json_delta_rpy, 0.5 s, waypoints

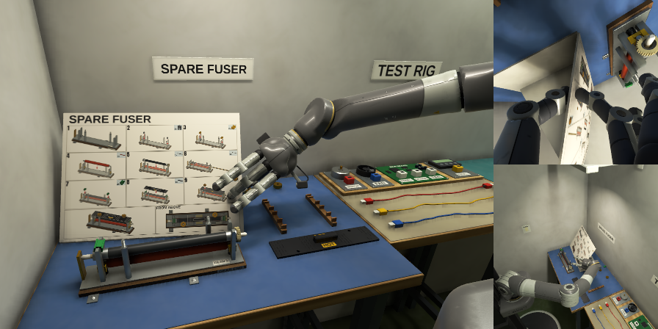R 654 213 92, 0 76 -65, -85 35 40, 0, tips 0 -15 176, 30 101 174, 0 8 178, -30 101 174. Camera 31 351 440, 89 -23 -39, -24 -97 3

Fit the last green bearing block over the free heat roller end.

{"arm": {"position": {"x": -0.4, "y": 0.5, "z": -0.1}, "rotation": {"roll": 0.0, "pitch": 0.1, "yaw": 0.1}, "grip": 0.09, "thumb": {"thumb_x": 0.0, "thumb_y": -7.4, "thumb_z": 0.1}, "index": {"index_x": 0.0, "index_y": 3.8, "index_z": -1.9}, "middle": {"middle_x": 0.0, "middle_y": 9.0, "middle_z": 0.0}, "ring": {"ring_x": 0.0, "ring_y": 3.8, "ring_z": -1.9}}}
